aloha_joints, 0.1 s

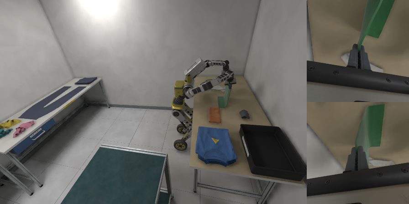R joints 133 30 -114 80 -49 76 -48, 506 -110 1078, 19 30 -93, -98 0 -19, 3. L joints 125 28 -102 79 -67 92 -42, 508 132 1069, 20 -6 -98, -98 1 -20, 3. Torso joints 299. Base. Camera 147 -1687 1913, -29 79 -54, 96 26 -13
[2.187, 0.497, -1.775, 1.372, -1.175, 1.601, -0.726, 0.03, 2.323, 0.532, -1.998, 1.397, -0.855, 1.333, -0.846, 0.03, 0.299, 0.000, 0.000, 0.000]

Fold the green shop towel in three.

[2.155, 0.482, -1.797, 1.343, -1.204, 1.555, -0.749, 0.01, 2.278, 0.519, -2.005, 1.370, -0.884, 1.295, -0.871, 0.01, 0.299, 0.000, 0.000, 0.000]
